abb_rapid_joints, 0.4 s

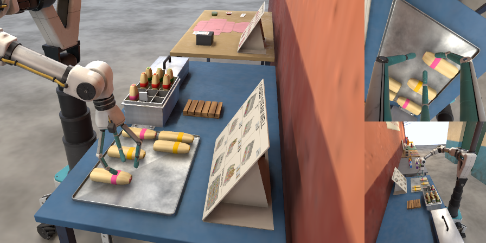R joints 94 61 -119 87 -89 54 11, 560 -356 73, 17 4 -98, -95 -24 -17, 60, tips 0 -36 199, 32 18 199, -32 18 199. Torso joints 432. Base. Camera 1107 -1009 689, -41 77 -49, 89 46 -1
MoveAbsJ [94.1,61.3,-119.5,87.0,-89.0,54.0,11.3], vmax, fine, tool0;
g_MoveTo 60.1;
Set_thumb [0.0,-36.1,199.3];
Set_index [31.7,18.5,199.4];
Set_middle [-31.9,17.9,199.4];
Set_torso [432.3];
Set_base [0.0,0.0,0.0];

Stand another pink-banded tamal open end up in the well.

MoveAbsJ [90.8,59.6,-120.8,84.5,-89.2,49.8,11.1], vmax, fine, tool0;
g_MoveTo 56.7;
Set_thumb [0.0,-34.1,199.3];
Set_index [29.8,17.5,199.4];
Set_middle [-28.9,16.9,199.4];
Set_torso [429.6];
Set_base [0.0,0.1,0.0];
